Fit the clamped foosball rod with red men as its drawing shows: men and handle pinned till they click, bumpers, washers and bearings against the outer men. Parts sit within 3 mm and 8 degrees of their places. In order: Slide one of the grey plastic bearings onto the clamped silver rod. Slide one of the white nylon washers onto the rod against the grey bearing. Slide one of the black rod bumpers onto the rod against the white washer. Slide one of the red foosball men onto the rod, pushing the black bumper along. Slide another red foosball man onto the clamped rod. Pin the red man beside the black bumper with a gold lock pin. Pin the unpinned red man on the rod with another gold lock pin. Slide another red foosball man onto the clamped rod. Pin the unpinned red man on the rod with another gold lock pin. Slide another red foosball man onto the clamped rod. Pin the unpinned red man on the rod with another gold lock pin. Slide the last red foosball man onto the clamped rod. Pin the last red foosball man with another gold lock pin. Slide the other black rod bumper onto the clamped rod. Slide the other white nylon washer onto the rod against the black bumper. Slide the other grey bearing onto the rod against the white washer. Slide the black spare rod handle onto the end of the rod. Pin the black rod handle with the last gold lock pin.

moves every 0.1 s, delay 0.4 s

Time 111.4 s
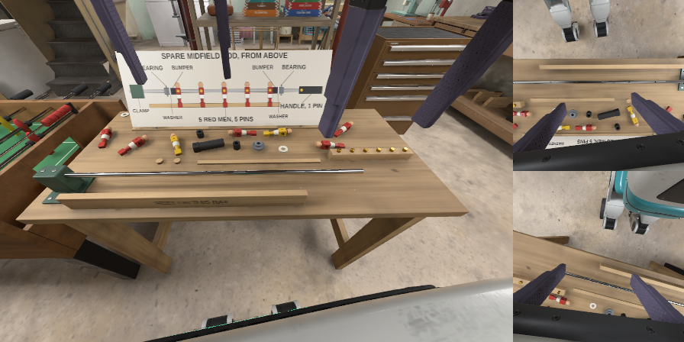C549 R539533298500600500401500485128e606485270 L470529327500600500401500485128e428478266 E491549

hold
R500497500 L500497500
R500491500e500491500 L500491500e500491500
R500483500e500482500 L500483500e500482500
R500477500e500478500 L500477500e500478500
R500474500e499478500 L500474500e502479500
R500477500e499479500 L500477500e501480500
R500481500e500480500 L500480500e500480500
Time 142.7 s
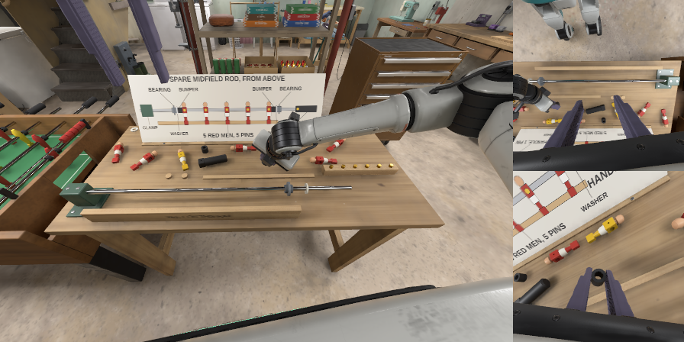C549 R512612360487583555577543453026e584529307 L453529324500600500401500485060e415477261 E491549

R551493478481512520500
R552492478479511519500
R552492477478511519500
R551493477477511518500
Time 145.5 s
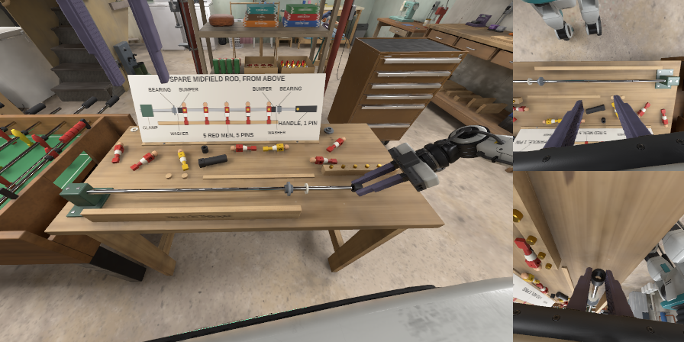C549 R579612328429570500501500400026e633538259 L453529324500600500401500485060e415477261 E491549

R482500500
R475500499
R468500499
R465500500e496497511 Le501500500
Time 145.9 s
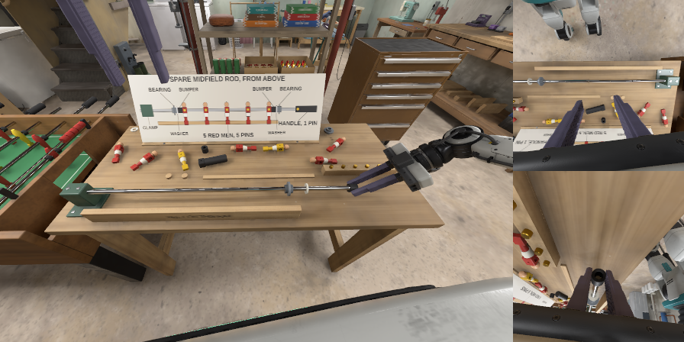C549 R574612328429571500501500400026e633538259 L453529324500600500401500485060e415477261 E491549

R467500500
R472500500
R479500500
R487500500
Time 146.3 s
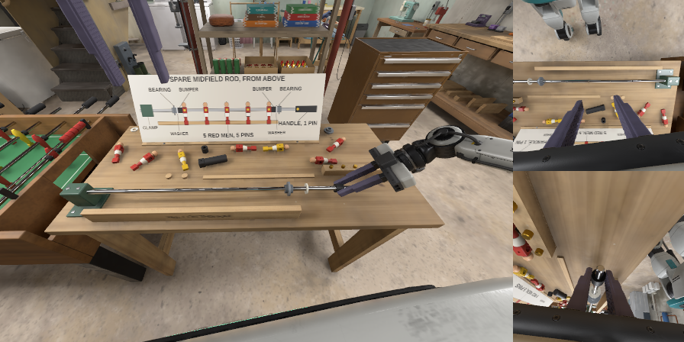C549 R562612328429571500501500400026e632538261 L453529324500600500401500485060e415477261 E491549

R493500500
hold
hold
hold
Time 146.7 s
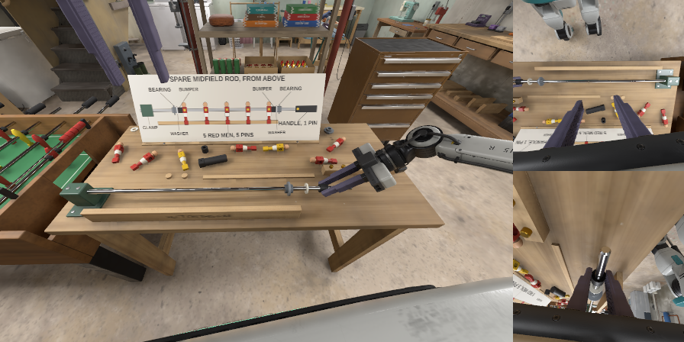C549 R551612328429571500501500400026e630537266 L453529324500600500401500485060e415477261 E491549

R500500500500500500520
hold
hold
hold
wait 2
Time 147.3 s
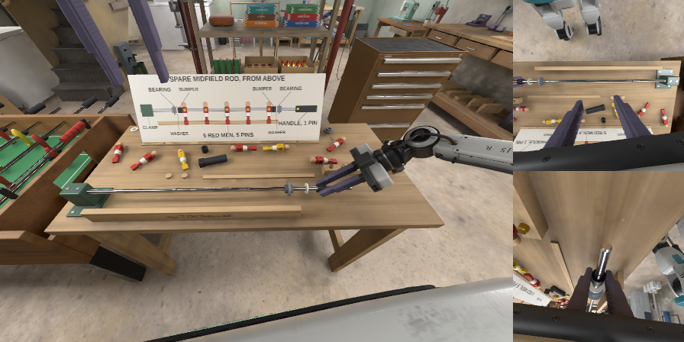C549 R550612328429571500501500400026e630537266 L453529324500600500401500485060e415477261 E491549

R501497500
R503493500
R506485500
R510477500
R509474500
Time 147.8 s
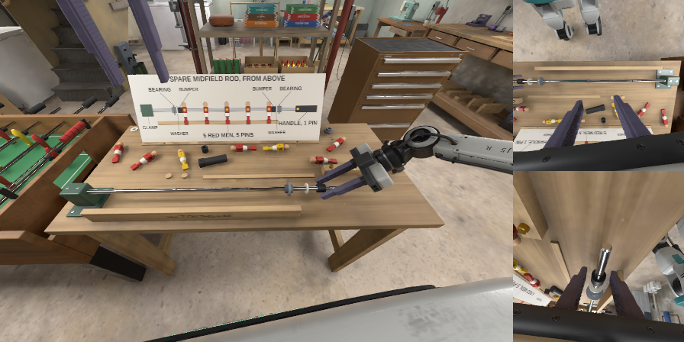C549 R550612328429571500501500400046e630537266 L453529324500600500401500485060e415477261 E491549

R504475500
R501482500
R500492500
hold
